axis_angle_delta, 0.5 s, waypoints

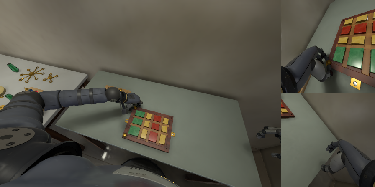R 359 -443 164, 0 0 -100, 94 35 0, 54, tips 15 12 124, 24 81 126, 6 81 126, -10 40 66, -21 39 59. L 446 153 19, -1 0 -100, -70 71 0, 8, tips 17 -31 106, 18 -63 108, 7 -45 63, -10 -42 56, -22 -42 51. Base. Camera 122 21 635, 58 17 -80, 28 -96 0

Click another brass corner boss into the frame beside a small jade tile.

right position: 0.0 0.0 0.0; thumb: 0.0 0.0 0.0; index: 0.0 0.0 0.0; middle: 0.0 0.0 0.0; ring: 0.0 0.0 0.0; little: -0.1 0.0 0.0
left position: 0.0 0.0 0.1; rotation: -0.57 -0.81 -0.13 0.1; gripper: 1.6; thumb: -0.1 0.7 0.0; index: -0.1 -0.7 0.0; middle: 0.0 0.0 0.1; ring: 0.0 0.0 0.0; little: 0.1 0.0 0.1
base: 0.0 0.0 0.0
